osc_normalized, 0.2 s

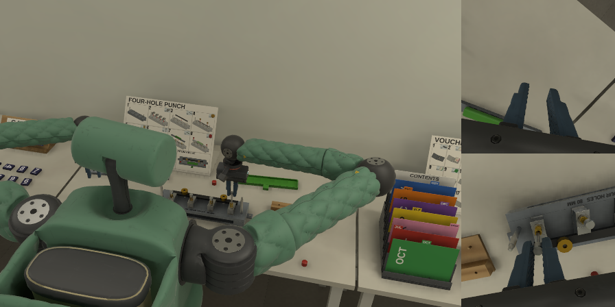R 664 -129 134, 0 0 -100, 0 100 0, 12. L 603 393 172, 0 -1 -100, -34 94 -1, 26. Base. Camera -670 -395 1296, 79 16 -59, 21 -98 2

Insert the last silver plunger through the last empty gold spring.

[-0.002, 0.003, -0.028, 0.000, 0.000, 0.000, 0.99, 0.000, 0.000, 0.000, 0.000, 0.000, 0.000, 0.54, 0.000, 0.000, 0.000]
